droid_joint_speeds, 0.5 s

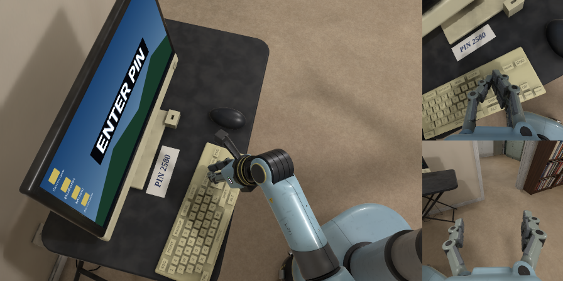R joints -28 63 105 -38 7 -90, 457 -418 159, 86 35 -38, 38 -92 2, 104. L joints -3 23 107 3 -74 -163, 453 414 52, 46 28 -84, 22 -96 -19, 0. Torso joints 452. Camera 198 608 922, 35 -25 -90, -52 -86 3

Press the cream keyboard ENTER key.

[0.00, 0.00, 0.00, 0.00, 0.00, 0.00, 0.00, -0.01, -0.01, -0.02, 0.00, 0.05, -0.01, 1.00, 0.000]
